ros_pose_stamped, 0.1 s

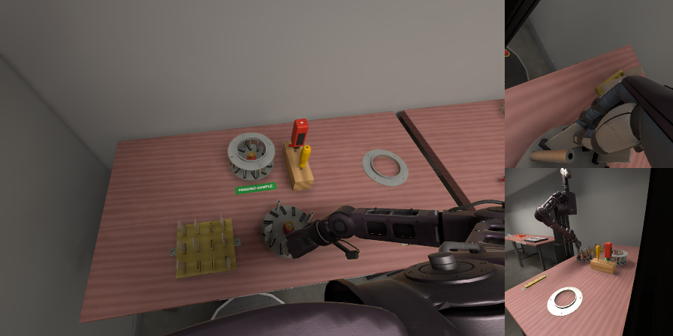R 262 -182 95, 20 1 -98, -22 97 -4, 0, tips 13 33 105, 20 43 106, 7 43 105, -9 36 47, -18 35 43. Base. Head -14 56. Camera 119 -20 797, 54 -13 -83, -23 -97 0
pose: {position: {x: 0.2619, y: -0.1815, z: 0.0945}, orientation: {x: -0.113, y: 0.988, z: -0.007, w: 0.103}}
gripper: {position: 0.0000}
thumb: {thumb_x: 0.0132, thumb_y: 0.0328, thumb_z: 0.1048}
index: {index_x: 0.0199, index_y: 0.0435, index_z: 0.1059}
middle: {middle_x: 0.0069, middle_y: 0.0435, middle_z: 0.1055}
ring: {ring_x: -0.0088, ring_y: 0.0362, ring_z: 0.0467}
little: {little_x: -0.0183, little_y: 0.0348, little_z: 0.0428}
base: {forward: 0.0000, left: 0.0000, turn_left: 0.000}
head: {pan: -0.236, tilt: 0.986}

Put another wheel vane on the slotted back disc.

pose: {position: {x: 0.2664, y: -0.1844, z: 0.0922}, orientation: {x: -0.115, y: 0.991, z: 0.020, w: 0.071}}
thumb: {thumb_x: 0.0155, thumb_y: 0.0490, thumb_z: 0.0987}
index: {index_x: 0.0178, index_y: 0.0353, index_z: 0.1027}
middle: {middle_x: 0.0048, middle_y: 0.0350, middle_z: 0.1009}
ring: {ring_x: -0.0091, ring_y: 0.0356, ring_z: 0.0470}
little: {little_x: -0.0177, little_y: 0.0341, little_z: 0.0436}
base: {forward: 0.0000, left: 0.0001, turn_left: 0.000}
